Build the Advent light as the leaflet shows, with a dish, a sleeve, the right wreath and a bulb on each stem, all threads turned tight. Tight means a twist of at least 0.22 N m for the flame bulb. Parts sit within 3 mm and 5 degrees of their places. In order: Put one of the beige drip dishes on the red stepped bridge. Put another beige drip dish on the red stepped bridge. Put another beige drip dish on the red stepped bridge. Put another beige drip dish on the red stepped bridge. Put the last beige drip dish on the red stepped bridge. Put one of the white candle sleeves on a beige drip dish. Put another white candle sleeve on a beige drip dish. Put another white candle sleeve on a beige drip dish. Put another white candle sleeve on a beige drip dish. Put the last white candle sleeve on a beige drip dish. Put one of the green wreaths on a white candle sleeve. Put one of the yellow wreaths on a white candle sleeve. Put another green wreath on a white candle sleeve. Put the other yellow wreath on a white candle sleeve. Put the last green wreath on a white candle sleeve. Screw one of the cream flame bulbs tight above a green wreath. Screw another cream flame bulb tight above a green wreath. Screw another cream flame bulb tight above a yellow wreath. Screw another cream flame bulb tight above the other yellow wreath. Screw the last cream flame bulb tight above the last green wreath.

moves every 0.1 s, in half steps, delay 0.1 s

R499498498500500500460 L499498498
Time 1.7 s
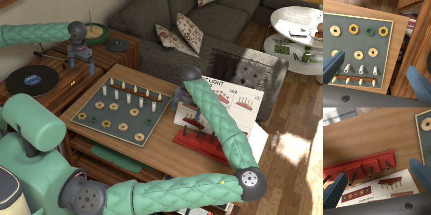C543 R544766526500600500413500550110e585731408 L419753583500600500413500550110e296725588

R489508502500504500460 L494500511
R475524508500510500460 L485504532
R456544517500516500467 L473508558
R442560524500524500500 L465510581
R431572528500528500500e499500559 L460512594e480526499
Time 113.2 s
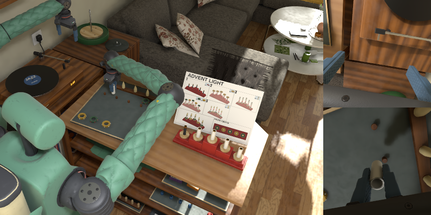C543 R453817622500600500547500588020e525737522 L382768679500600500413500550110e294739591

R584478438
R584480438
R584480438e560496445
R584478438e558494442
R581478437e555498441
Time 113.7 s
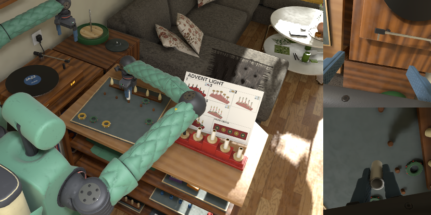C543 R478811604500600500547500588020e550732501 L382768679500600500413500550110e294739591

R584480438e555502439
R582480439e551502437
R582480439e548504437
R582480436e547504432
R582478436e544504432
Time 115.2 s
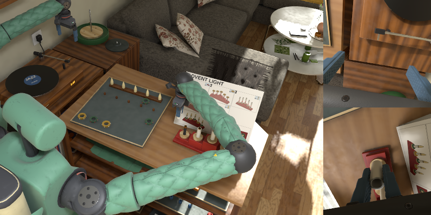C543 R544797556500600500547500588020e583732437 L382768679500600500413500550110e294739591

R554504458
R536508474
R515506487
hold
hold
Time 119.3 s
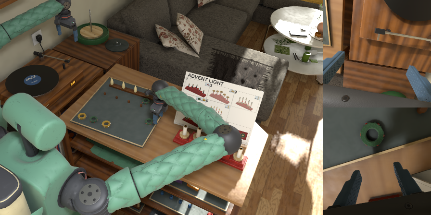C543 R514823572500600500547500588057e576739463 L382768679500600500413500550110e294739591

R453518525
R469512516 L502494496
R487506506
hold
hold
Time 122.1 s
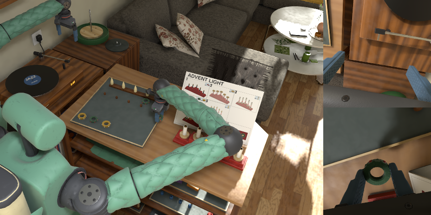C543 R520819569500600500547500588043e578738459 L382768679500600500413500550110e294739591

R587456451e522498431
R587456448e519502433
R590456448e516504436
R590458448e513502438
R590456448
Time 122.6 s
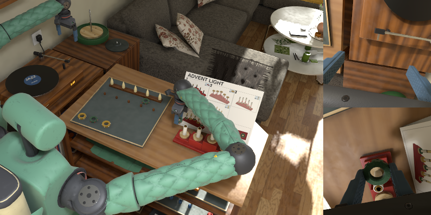C543 R547806555500600500547500588043e585736431 L382768679500600500413500550110e294739591

R590458448
R588458449
R590456448e505504448
R588460449e503504455
R590462448e502504456
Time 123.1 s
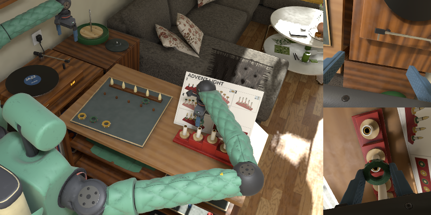C543 R572795541500600500547500588043e587738412 L382768679500600500413500550110e294739591

R590474448e501508462
R595484444e502516463
R596498446e502518466
R593512445e502520472
R592524447e502522475
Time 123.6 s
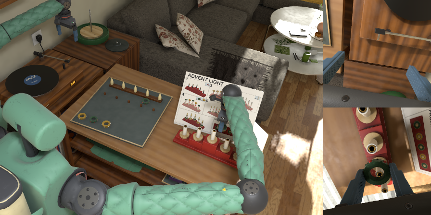C543 R594791528499600500547500588043e587741401 L382768679500600500413500550110e294739591

R588532449e502524477
R581534453e501520483
R575536456
R556528467
R534518478
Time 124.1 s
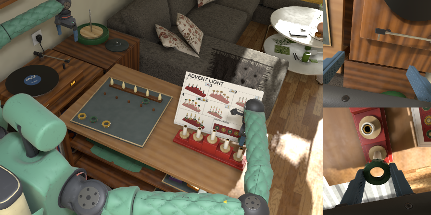C543 R618800515499600500547500588043e587747391 L382768679500600500413500550110e294739591

R515506490
hold
hold
hold
hold
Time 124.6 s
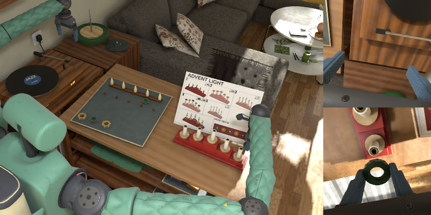C543 R623803512500600500547500588043e587749390 L382768679500600500413500550110e294739591

hold
R496496498
R494496500
hold
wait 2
R490500504
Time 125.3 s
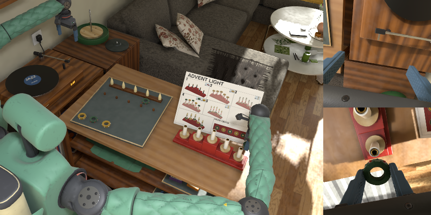C543 R623803512500600500547500588043e587749390 L382768679500600500413500550110e294739591

R481506509
R475512511
R477514510
R481516506
R489516502
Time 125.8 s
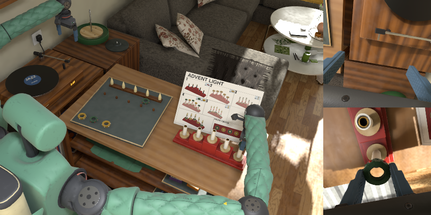C543 R618806515500600500547500588043e588749391 L382768679500600500413500550110e294739591

R494516500
R497514500
R499514498
R499518498
R499526498e503502519
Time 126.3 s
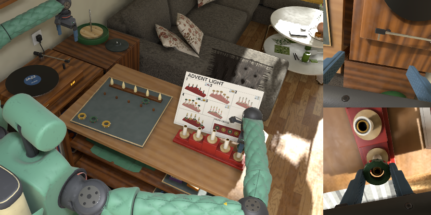C543 R617812515500600500547500588043e588751391 L382768679500600500413500550110e294739591

R499534498e503502519
R499540498e503506519
R499542498e503508519
R497534500
R497524500
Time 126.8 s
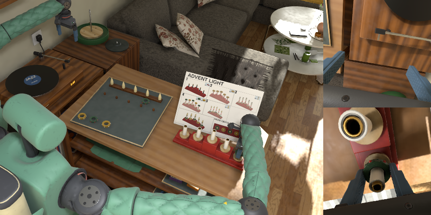C543 R617823515500600500547500588043e588753392 L382768679500600500413500550110e294739591

R497514497
R497506497500500500513
R499500498
hold
hold
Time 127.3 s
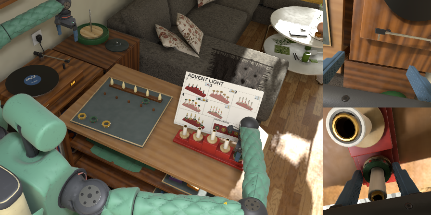C543 R617826515500600500547500588056e588754392 L382768679500600500413500550110e294739591

hold
hold
R499472498
R496446498
R484422503
R470410508
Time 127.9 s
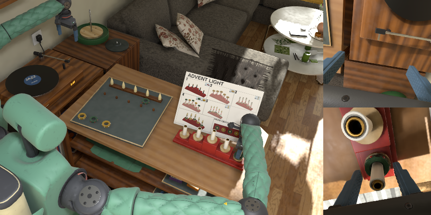C543 R617819515500600500547500588056e588753391 L382768679500600500413500550110e294739591

R446414518e500470524
R423434525e500470527
R404446530e501474534
R400456531e502480538
R400462531e501478544
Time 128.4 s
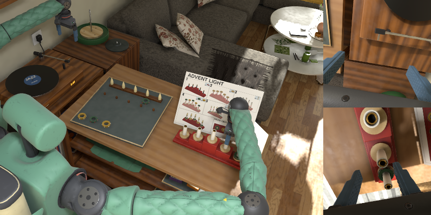C543 R596799522500600500547500588056e588745395 L382768679500600500413500550110e294739591

R399468530e500474545
R397476531
R394486531
R394498531
R396506533e499482562
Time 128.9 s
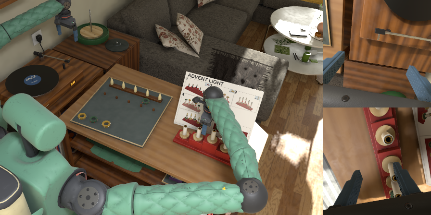C543 R570795530500600500547500588056e588741403 L382768679500600500413500550110e294739591

R397514531e497482566
R397520531e495484573
R397524531e493486578
R397524531e492490582
R397526531e488492587
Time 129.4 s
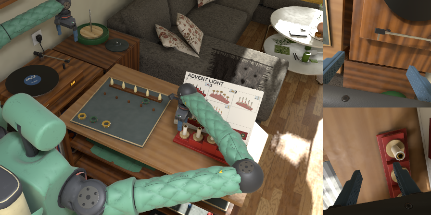C543 R542800540500600500547500588056e586736419 L382768679500600500413500550110e294739591

R399524530e487494586
R399522530e484494588
R399524530e478494596
R402524530e475496596
R399522530e472500596
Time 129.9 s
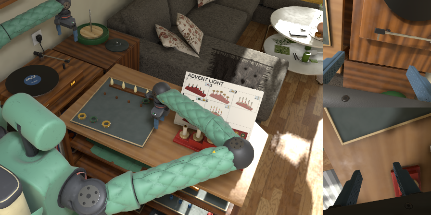C543 R511808550500600500547500588056e581732446 L382768679500600500413500550110e294739591

R399522530e466500598
R399524530e460504604
R400522529e459506599
R396524530e453508602
R399524530e448510601
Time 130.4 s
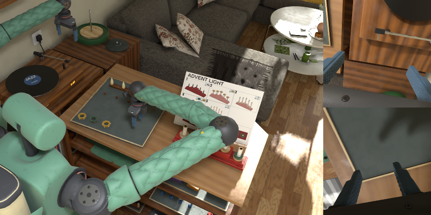C543 R486815558500600500547500588056e573731466 L382768679500600500413500550110e294739591

R400522531e445514598
R402522530e440512595
R399524530
R403524529
R413524525
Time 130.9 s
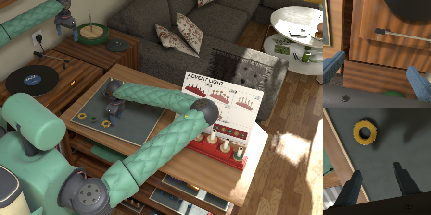C543 R455823568500600500547500588056e554733496 L382768679500600500413500550110e294739591

R436522518
R461516510
R483506502
hold
hold
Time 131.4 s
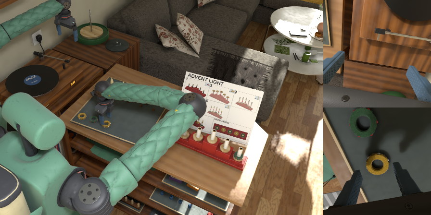C543 R445827571500600500547500588056e547735504 L382768679500600500413500550110e294739591

hold
R500498500
hold
R500508497
R500528497e495520512
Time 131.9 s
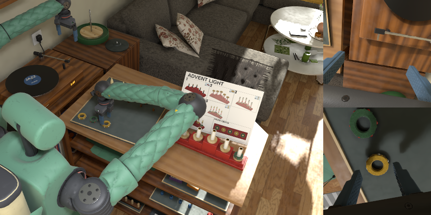C543 R445828571500600500547500588056e547736505 L382768679500600500413500550110e294739591

R500538497e492524515
R500534497
R503522497
R502506499
hold
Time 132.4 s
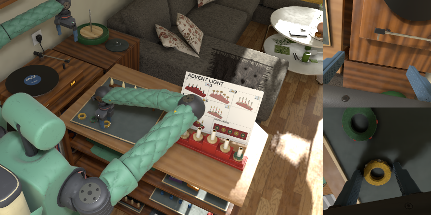C543 R445836571500600500547500588056e546739506 L382768679500600500413500550110e294739591

R500496497502500499478
hold
hold
hold
hold
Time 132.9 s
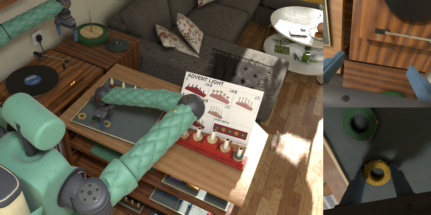C543 R445835571501600500547499588043e546739506 L382768679500600500413500550110e294739591

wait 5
R503498497
hold
R502498496
hold
hold
R505476496
R516456494
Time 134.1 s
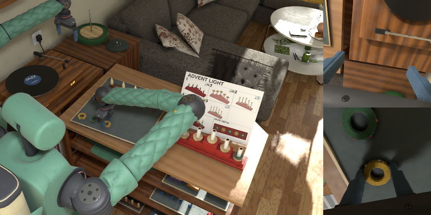C543 R446835571501600500547499588043e546739506 L382768679500600500413500550110e294739591

R546450483
R577456473
R597458468e562488425
R600460466e559488422
R601460467e557492419
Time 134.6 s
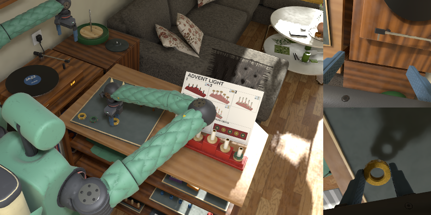C543 R464823565500600501547499588043e561732487 L382768679500600500413500550110e294739591

R597462468e552496420
R597460468e548500421
R599460467e544500419
R599462467e539504420
R599462467e535506422
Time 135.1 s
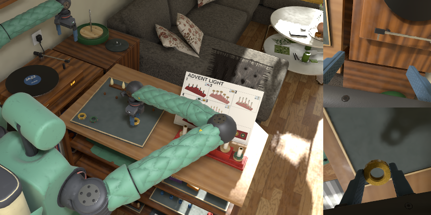C543 R491813557500600501547499588043e575731462 L382768679500600500413500550110e294739591

R601460467e532504419
R600460466e526506424
R600464466e525510425
R600468469500500500500e522512428
R604474467e519514430
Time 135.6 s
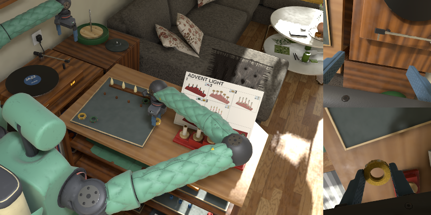C543 R518803548500600501546499589043e583732437 L382768679500600500413500550110e294739591

R603478466e516516436
R604482465e513518438
R606486466e511520443
R606488466e509520447
R606488466e508520451
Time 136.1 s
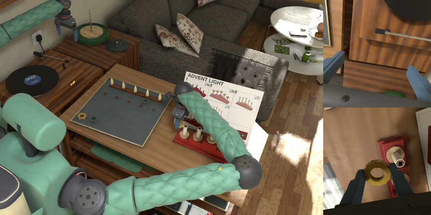C543 R547798539500600501547500589043e587736417 L382768679500600500413500550110e294739591

R604490465e506522455
R604488465e504520462
R604488465e502514466
R604488465e501510470
R603488466
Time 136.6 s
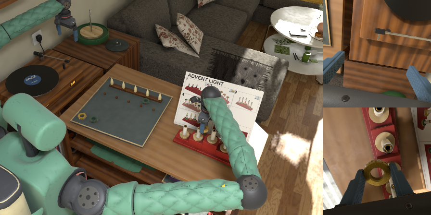C543 R573796531500600500547500589043e588740404 L382768679500600500413500550110e294739591

R604488467
R600494469
R588500471e500504494
R565506478e501502504
R541508486
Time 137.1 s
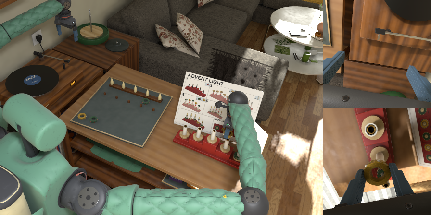C543 R601795523499600500547500589043e588744396 L382768679500600500413500550110e294739591

R518506493
hold
R499496498
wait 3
R496498498
R494496500
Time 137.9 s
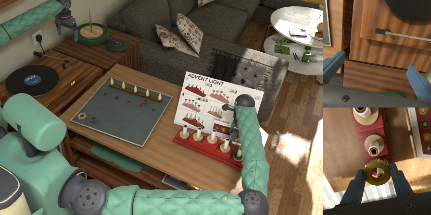C543 R607797521500600500547500588043e588745395 L382768679500600500413500550110e294739591

R497496500
hold
hold
R490502504
R478506508
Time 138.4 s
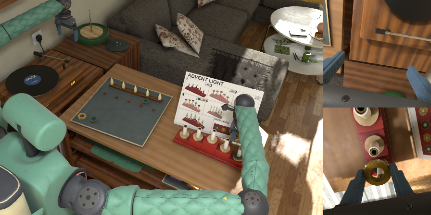C543 R606797521500600500547500588043e588745395 L382768679500600500413500550110e294739591

R475510511
R475514511
R480518507
R489516502
R496514501
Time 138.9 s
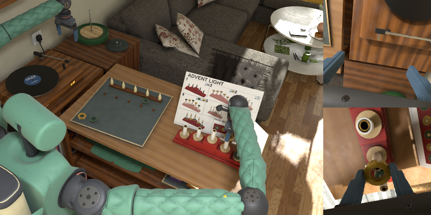C543 R601802524500600500547500588043e588746397 L382768679500600500413500550110e294739591

R499514498
R499516498
R499518498
R499526498
R499534498e502504514
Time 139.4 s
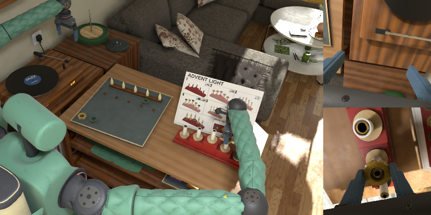C543 R601807524500600500547500588043e588747397 L382768679500600500413500550110e294739591

R499542498e502502517
R499542498e503508519
R497536497
R497524497
R499514498
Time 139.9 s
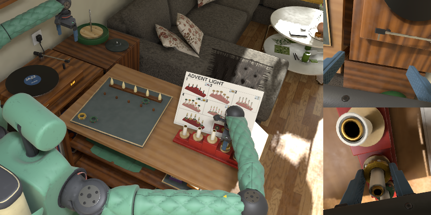C543 R600819524500600500547500588043e589750397 L382768679500600500413500550110e294739591

R500506500500500500512
hold
hold
hold
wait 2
R499474498500504500500
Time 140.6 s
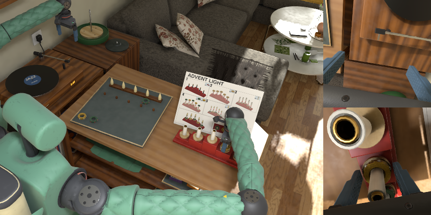C543 R601820524500600500547500588055e589750398 L382768679500600500413500550110e294739591

R499448498500510500500
R496420498500516500500
R491402502500520500503e497472518
R472408519500520500500e498466537
R451424538500522500500e498462555
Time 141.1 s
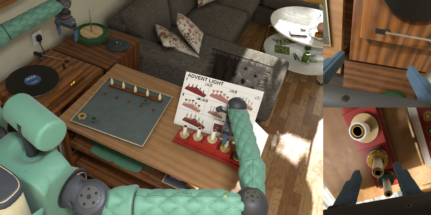C543 R598800526500600500559500581058e588744399 L382768679500600500413500550110e294739591

R431462555500522500500e498468571
R420500564500522500500e499480581
R415516566500522500500e497484585
R416516565500522500500e496488586
R413516565500522500500e492488592
